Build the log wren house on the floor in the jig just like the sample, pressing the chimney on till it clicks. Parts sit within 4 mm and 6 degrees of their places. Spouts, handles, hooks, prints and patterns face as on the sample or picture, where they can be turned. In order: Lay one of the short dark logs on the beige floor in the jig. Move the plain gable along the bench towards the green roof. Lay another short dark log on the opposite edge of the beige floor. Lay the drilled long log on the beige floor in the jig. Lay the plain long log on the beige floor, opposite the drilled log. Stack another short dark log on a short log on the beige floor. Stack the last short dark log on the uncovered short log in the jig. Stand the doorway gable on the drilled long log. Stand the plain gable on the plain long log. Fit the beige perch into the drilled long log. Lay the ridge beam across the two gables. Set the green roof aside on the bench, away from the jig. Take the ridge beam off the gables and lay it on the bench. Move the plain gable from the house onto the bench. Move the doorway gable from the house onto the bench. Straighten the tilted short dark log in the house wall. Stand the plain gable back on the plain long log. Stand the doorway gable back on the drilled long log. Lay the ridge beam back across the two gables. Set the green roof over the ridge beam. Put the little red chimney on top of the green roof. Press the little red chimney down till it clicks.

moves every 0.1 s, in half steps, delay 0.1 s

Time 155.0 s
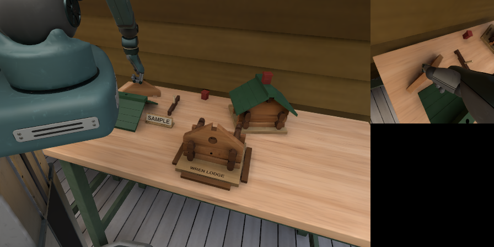C536 R438621496440580497580560504000t573574585i522557586m505558590e447506424

R500548502
R500552502
R500546504
R500532504
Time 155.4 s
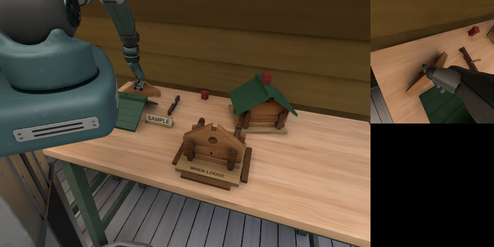C536 R438632497440580497580560504000t573574585i522557586m505558590e447517425

R500516502
R500506502
hold
hold
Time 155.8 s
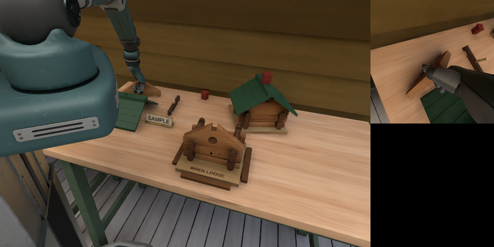C536 R438634498440580497580560504000t573574585i522557586m505558590e447520425

hold
Rt483511494
Rt481512492
Rt484509493
Rt486506492
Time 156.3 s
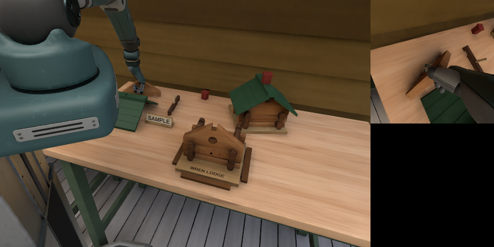C536 R438634498440580497580560504000t560583580i522557586m505558590e447520425

Rt486507491
Rt486507491
Rt486507492
Rt486507493
